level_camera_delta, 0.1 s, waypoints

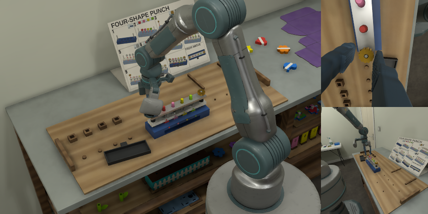R -65 1053 1215, 0 100 0, 17 0 -99, 37. Base. Camera 1174, -2 65 76, 100 4 0

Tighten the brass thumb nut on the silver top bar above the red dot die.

R510500506500414500500 B500500500
